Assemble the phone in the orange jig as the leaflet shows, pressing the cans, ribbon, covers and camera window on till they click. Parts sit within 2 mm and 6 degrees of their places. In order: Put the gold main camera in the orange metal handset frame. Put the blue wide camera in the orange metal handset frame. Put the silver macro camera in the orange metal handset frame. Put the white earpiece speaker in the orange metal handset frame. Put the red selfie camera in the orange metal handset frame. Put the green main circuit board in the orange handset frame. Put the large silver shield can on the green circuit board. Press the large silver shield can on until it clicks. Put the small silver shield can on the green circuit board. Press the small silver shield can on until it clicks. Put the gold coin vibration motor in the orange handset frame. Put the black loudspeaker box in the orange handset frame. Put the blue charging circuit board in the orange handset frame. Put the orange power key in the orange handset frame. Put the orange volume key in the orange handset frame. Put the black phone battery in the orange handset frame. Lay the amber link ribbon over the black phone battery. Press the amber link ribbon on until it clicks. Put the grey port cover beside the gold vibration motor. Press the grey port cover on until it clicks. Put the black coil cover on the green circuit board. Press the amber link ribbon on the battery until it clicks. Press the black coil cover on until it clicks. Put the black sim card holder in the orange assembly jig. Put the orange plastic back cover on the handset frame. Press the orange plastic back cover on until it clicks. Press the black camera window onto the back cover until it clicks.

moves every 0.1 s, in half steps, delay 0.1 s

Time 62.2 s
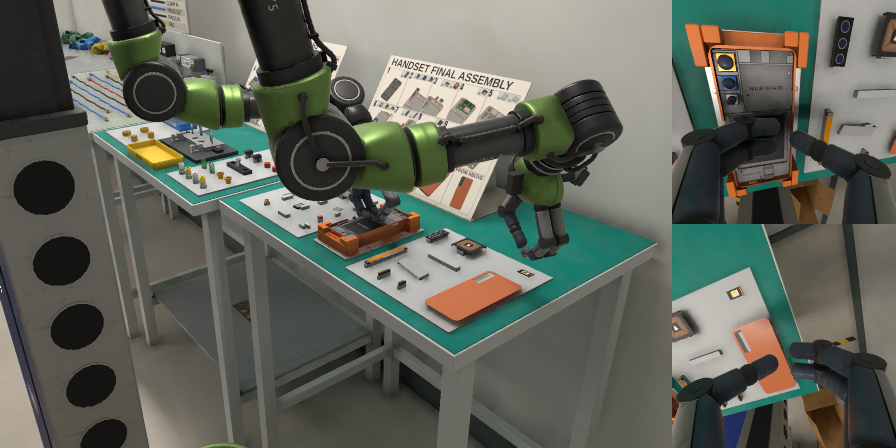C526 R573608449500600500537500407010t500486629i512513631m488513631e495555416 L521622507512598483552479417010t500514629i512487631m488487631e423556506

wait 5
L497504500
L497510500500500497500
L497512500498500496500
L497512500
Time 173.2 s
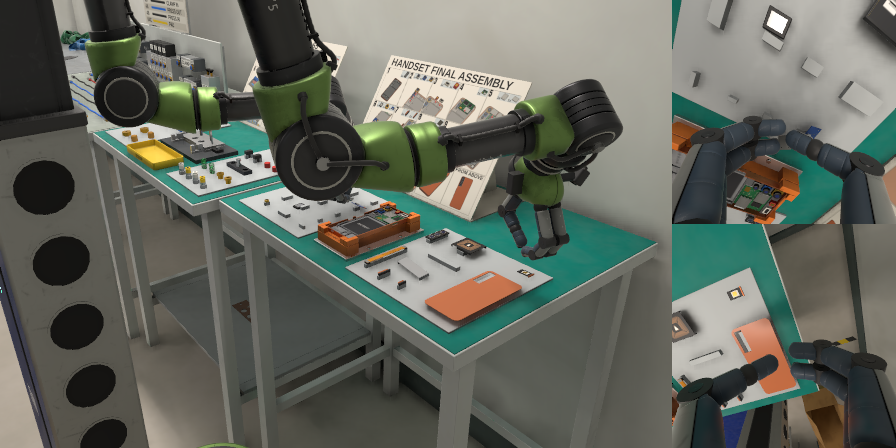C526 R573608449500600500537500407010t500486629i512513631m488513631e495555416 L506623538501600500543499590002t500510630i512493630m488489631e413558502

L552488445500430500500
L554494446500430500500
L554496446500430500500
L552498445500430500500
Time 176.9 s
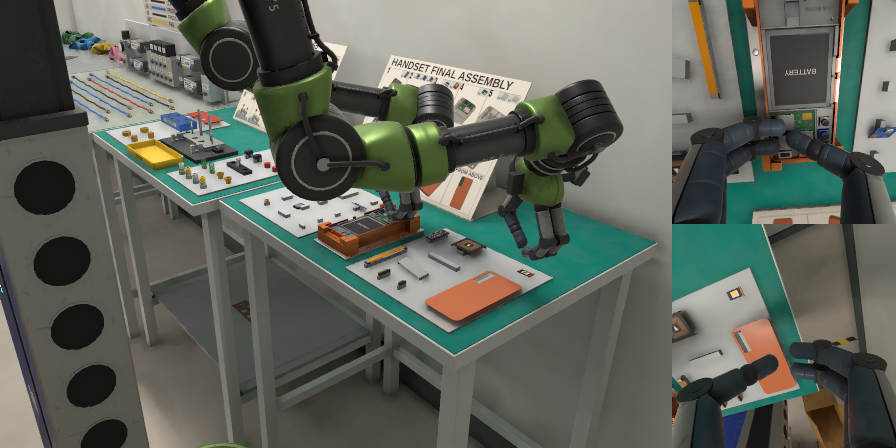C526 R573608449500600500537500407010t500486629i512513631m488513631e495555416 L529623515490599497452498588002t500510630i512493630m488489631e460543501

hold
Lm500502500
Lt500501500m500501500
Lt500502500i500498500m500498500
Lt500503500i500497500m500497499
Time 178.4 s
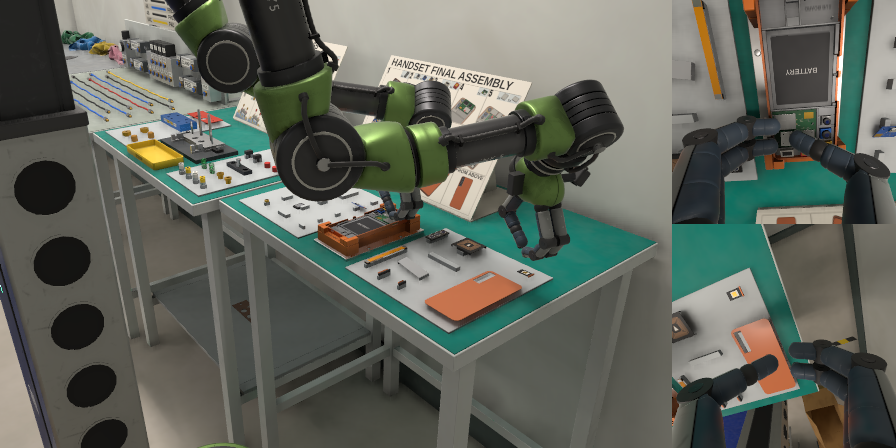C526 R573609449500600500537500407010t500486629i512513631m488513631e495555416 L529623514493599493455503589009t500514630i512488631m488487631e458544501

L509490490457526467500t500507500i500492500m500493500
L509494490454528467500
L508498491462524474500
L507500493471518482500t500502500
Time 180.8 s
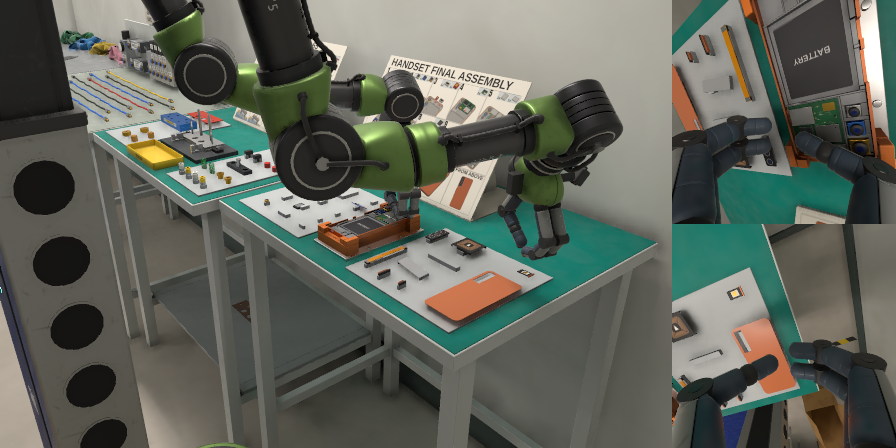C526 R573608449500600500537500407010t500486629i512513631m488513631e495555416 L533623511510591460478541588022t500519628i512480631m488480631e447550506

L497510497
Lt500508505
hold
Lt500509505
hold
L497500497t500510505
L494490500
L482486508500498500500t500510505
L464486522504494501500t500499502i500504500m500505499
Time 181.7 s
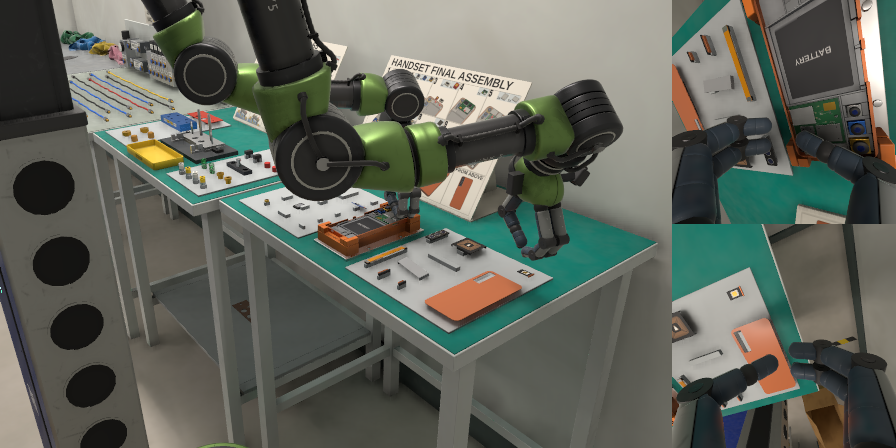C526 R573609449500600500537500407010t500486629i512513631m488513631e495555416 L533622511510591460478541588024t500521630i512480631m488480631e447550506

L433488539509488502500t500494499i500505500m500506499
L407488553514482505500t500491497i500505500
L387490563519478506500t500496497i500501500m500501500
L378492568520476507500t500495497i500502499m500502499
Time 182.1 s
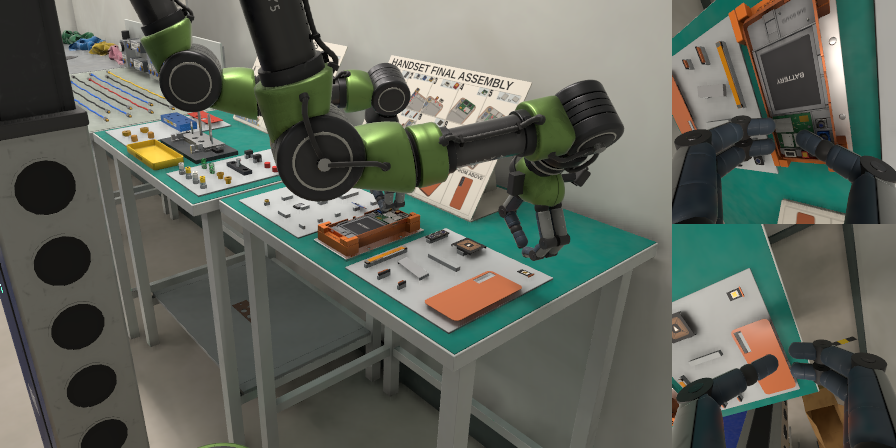C526 R574609449500600500537500407010t500486629i512513631m488513631e495556416 L526621515511592463474538589020t500521631i512483631m488484630e438553506

L375496568522476509500t500497500i500503500m500501500
L374498569520476510500t500497499i500502499m500502499
L375500568520474510500t500495497i500504498m500504498
L375500568519474512500t500499500i500501500m500501500
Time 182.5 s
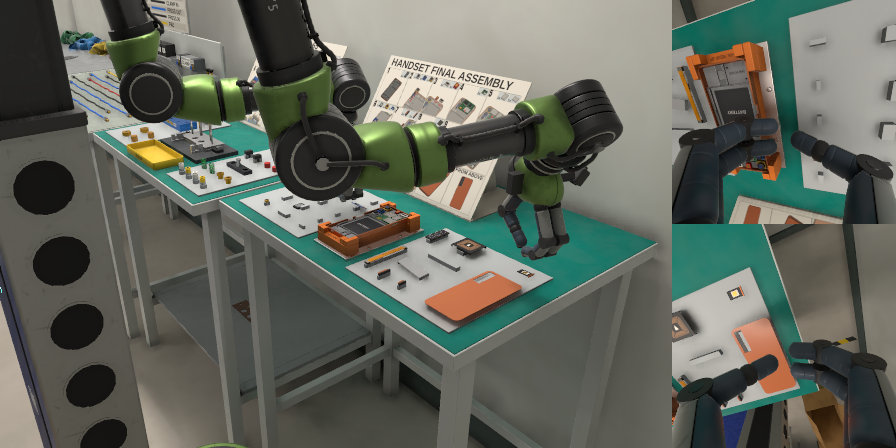C526 R573608449500600500537500407010t500486629i512513631m488513631e495555416 L504619528511597477459525588011t500515629i512486630m488487630e421557504

L375506568521474513500t500498499i500502500m500501500
L375512568521476513500t500501501i500499501m500499501
L378524568519476515500t500501501i500499501m500499501
L385532563518478513500
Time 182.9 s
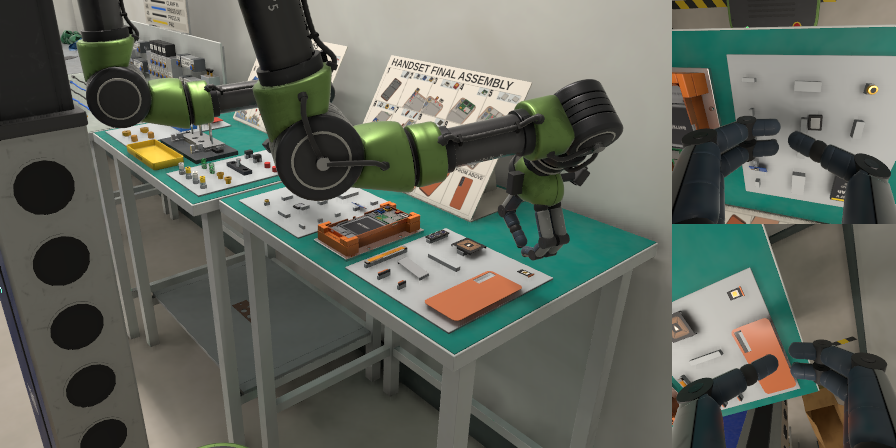C526 R573608449500600500537500407010t500486629i512513631m488513631e495555416 L483620540507599490445512582008t500513628i512488630m488488629e408558501

L409532550515482511500
L434526535510486509500t500501501
L463514520
hold
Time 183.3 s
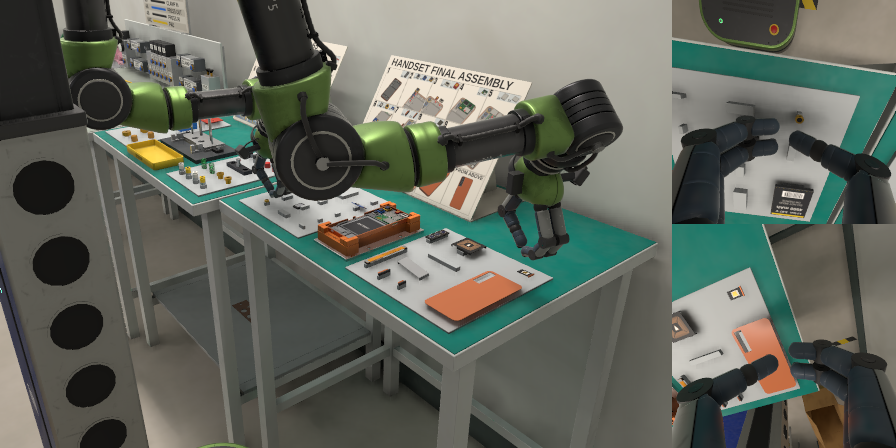C526 R573608449500600500537500407010t500486629i512513631m488513631e495555416 L466625550501600499435502576010t500514629i512487631m488487630e401557497

hold
L497500500
hold
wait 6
L500506500
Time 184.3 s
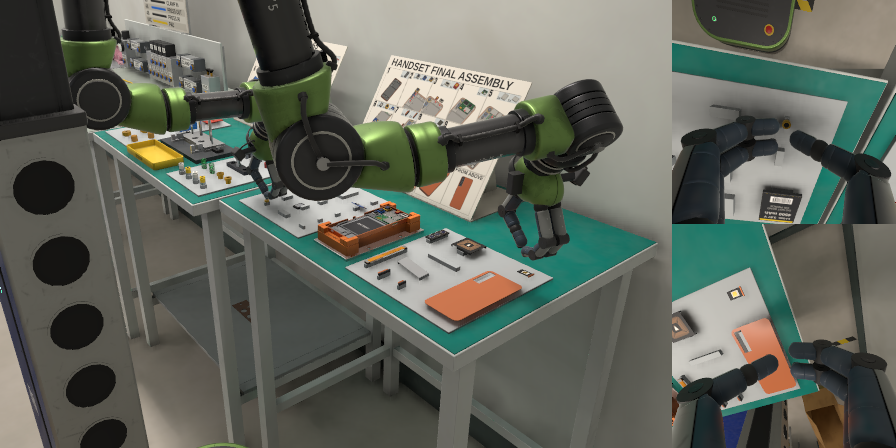C526 R573608449500600500537500407010t500486629i512513631m488513631e495555416 L464626551500600500434500575010t500514629i512487631m488487630e401557497

L499510501
L499514501
L499512501
L500510500
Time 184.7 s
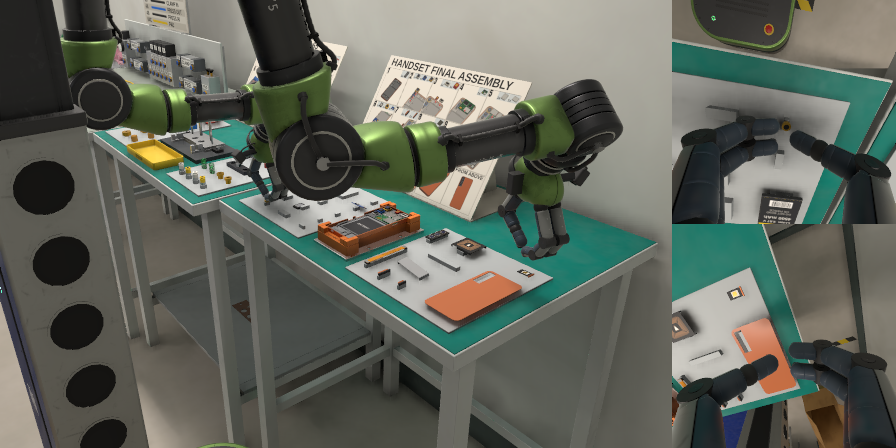C526 R573608449500600500537500407010t500486629i512513631m488513631e495555416 L464628551500600500434500575010t500514629i512487631m488487630e401557497

L500508500
hold
hold
hold
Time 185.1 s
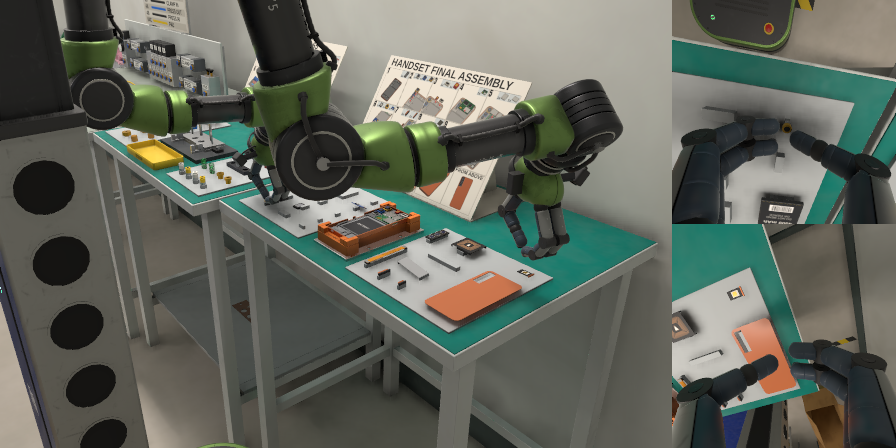C526 R573608449500600500537500407010t500486629i512513631m488513631e495555416 L464629551500600500434500575010t500514629i512487631m488487630e402557497

hold
L496500499
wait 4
L497498500
hold
hold
hold
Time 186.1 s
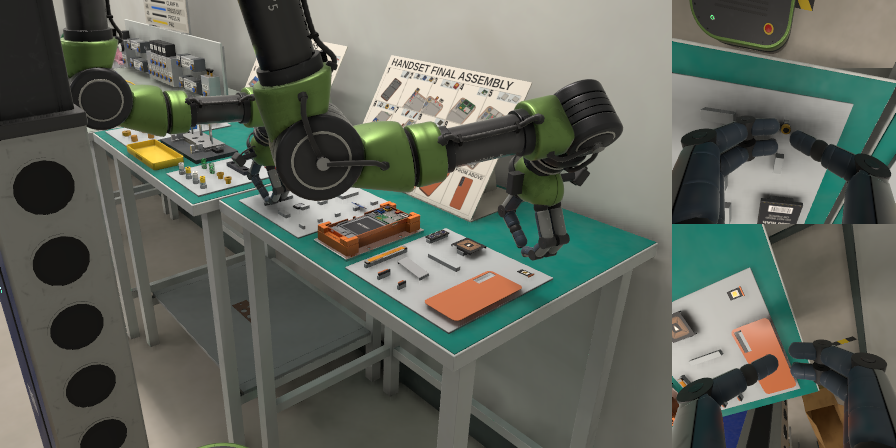C526 R573608449500600500537500407010t500486629i512513631m488513631e495555416 L464629551500600500434500575010t500514629i512487631m488487630e402557497

Lt500495500i500505500m500504500
hold
Lt500495500i500505500m500505500
Lt500495500i500505500m500505500
Lt500495500i500505500m500505500
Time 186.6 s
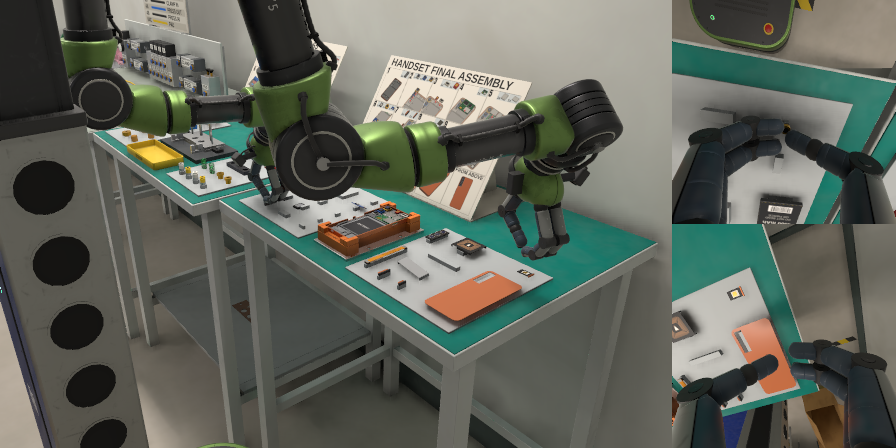C526 R573608449500600500537500407010t500486629i512513631m488513631e495555416 L464629551500600500434500575002t500510630i512491631m488491630e402557497

Lt500499499i500501499m500500499
Lt500499498i500502497
hold
Lt500497499i500504498m500501500
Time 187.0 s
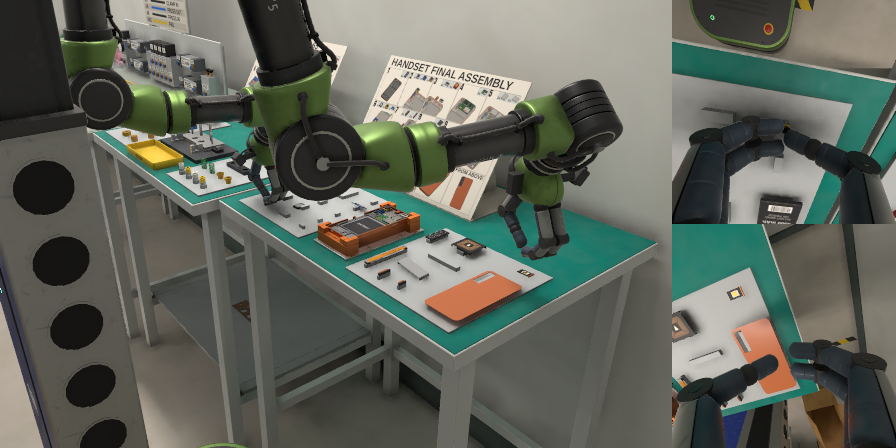C526 R573608449500600500537500407010t500486629i512513631m488513631e495555416 L464629551500600500434500575000t500509629i512491631m488493629e402557497

hold
hold
L507492490500504500500
L519484476500506500500
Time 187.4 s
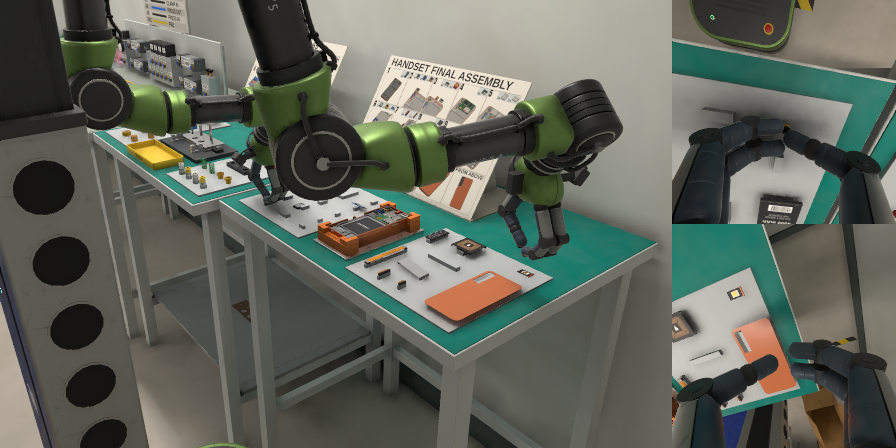C526 R573608449500600500537500407010t500486629i512513631m488513631e495555416 L464629551500600500434500575000t500508630i512491631m488494630e402557497

L537468453500514500500
L554458433501520499500
L566458420500524500500
L572466411500526500500
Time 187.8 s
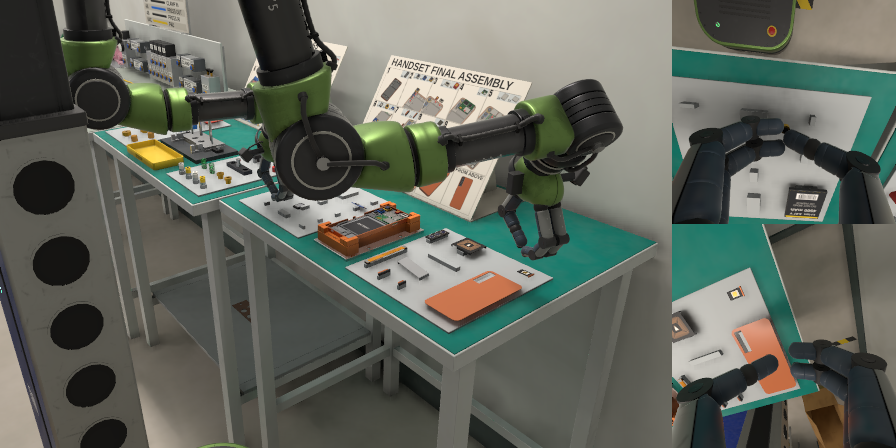C526 R573608449500600500537500407010t500486629i512513631m488513631e495555416 L471624543500600501440499580000t500508630i512491631m488494630e401557498

L574480408499526499500
L576490407499526499500
L577496408497528500500
L577498408497528500500
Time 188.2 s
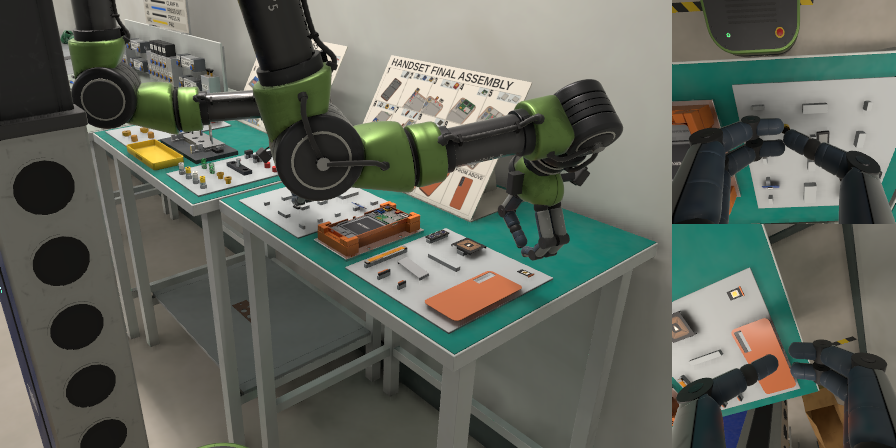C526 R573608449500600500537500407010t500486629i512513631m488513631e495555416 L483621528500600501453499588000t500508630i512491631m488494630e405558500

L576500407497528500500
L576500407499526499500
L573502410499526499500
L569506417499524499500
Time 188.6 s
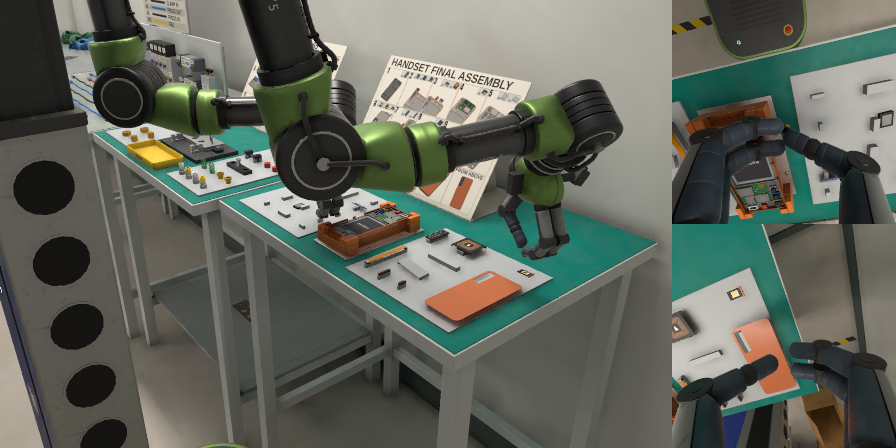C526 R573608449500600500537500407010t500486629i512513631m488513631e495555416 L497621513500600501468499595000t500508630i512491631m488494630e415557501

L556510432499520499500
L538510451499516499500
L520508472
hold
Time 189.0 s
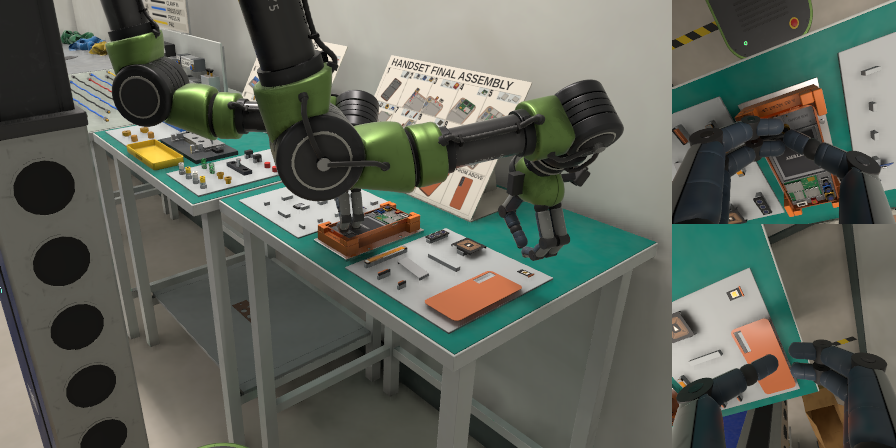C526 R573609449500600500537500407010t500486629i512513631m488513631e495555416 L506622502500600501479499598000t500508630i512491631m488494630e425556498

hold
hold
hold
hold
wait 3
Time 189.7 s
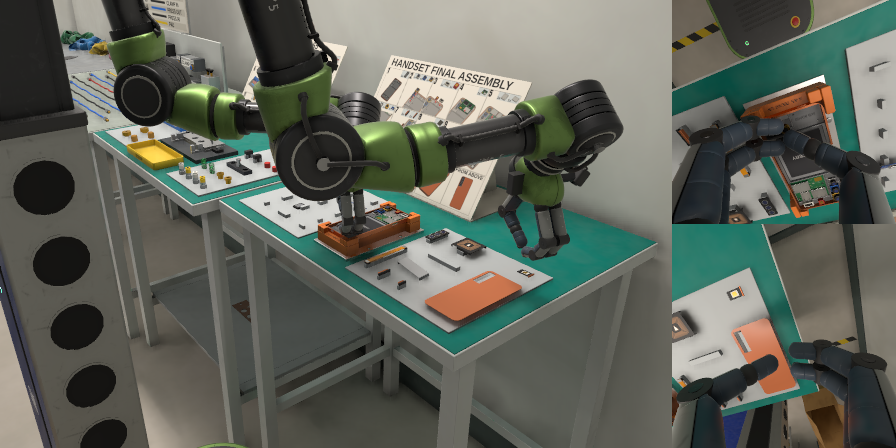C526 R573609449500600500537500407010t500486629i512513631m488513631e495555416 L507623501500600500480500598000t500508630i512491631m488494630e426556498

hold
L497502500
L494504500
L494504500
L497504500
L497502500
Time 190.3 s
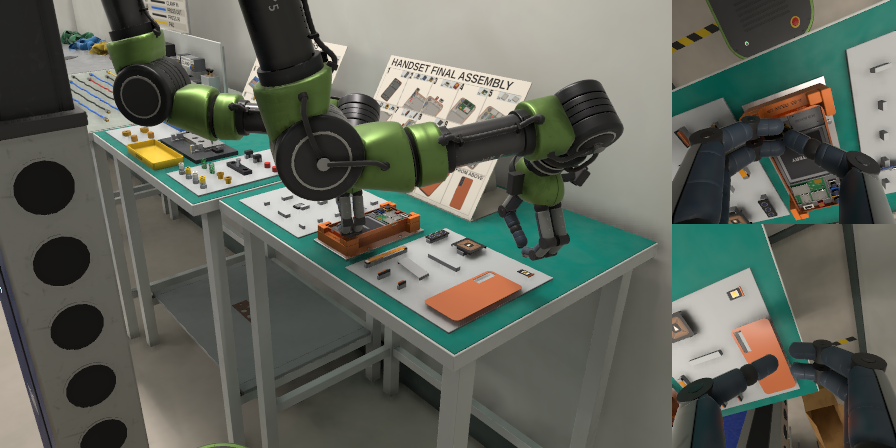C526 R573608449500600500537500407010t500486629i512513631m488513631e495555416 L506623501500600500480500598000t500508630i512491631m488494630e425556498

hold
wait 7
Lt500499499i500502499
Lt500501500i500501500
Lt500502500i500498500m500498500
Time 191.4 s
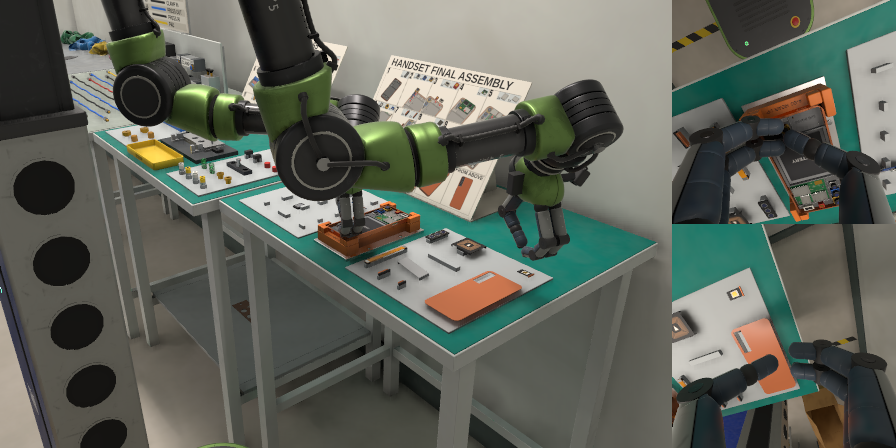C526 R573608449500600500537500407010t500486629i512513631m488513631e495555416 L506624501500600500480500598000t500508630i512491631m488494630e425556498

Lt500503500i500497500m500497500
Lt500504500m500496500
Lm500496501
Lt500501500
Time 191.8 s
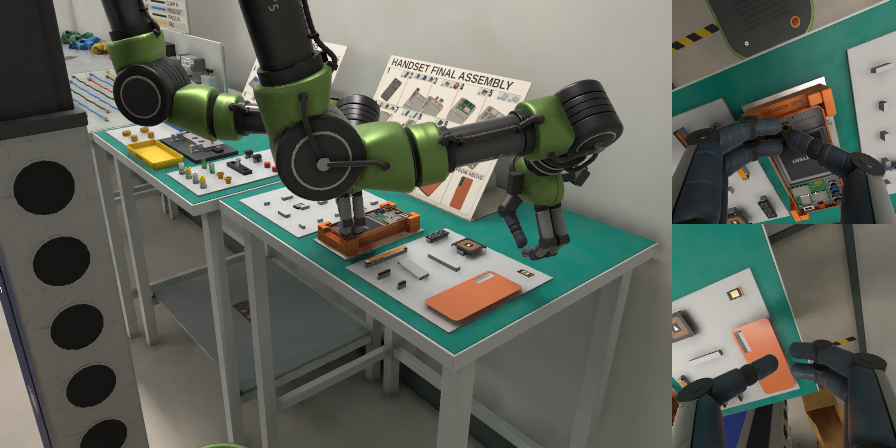C526 R573608449500600500537500407010t500486629i512513631m488513631e495555416 L506624501500600500480500598003t500511630i512489631m488492629e425556498

hold
Li500500499
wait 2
L504494514
L514488529
L529482555
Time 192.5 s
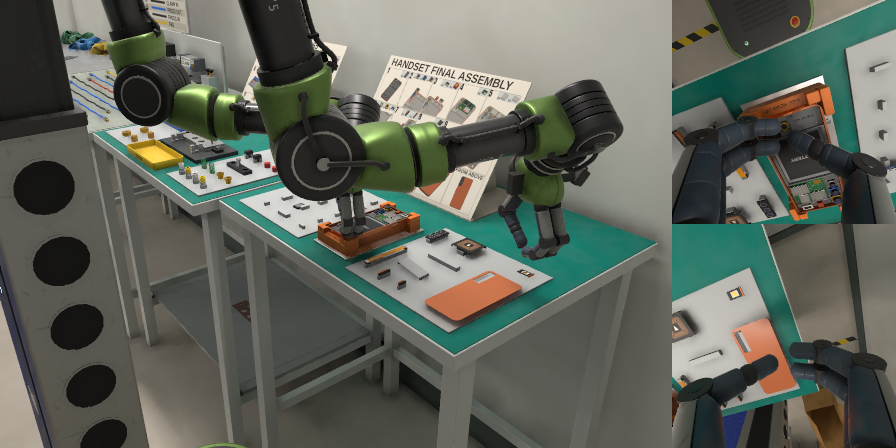C526 R573608449500600500537500407010t500486629i512513631m488513631e495555416 L506624501500600500480500598006t500512630i512489631m488489630e425556498

L539478573
L538480572
L530486556
L518492534
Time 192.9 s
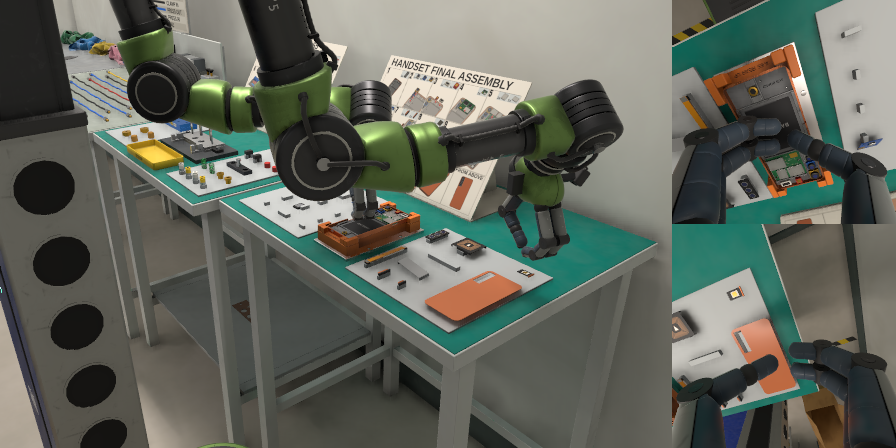C526 R573609449500600500537500407010t500486629i512513631m488513631e495555416 L513620513500600500480500598006t500512630i512488631m488489630e430555500

hold
hold
hold
L497498500
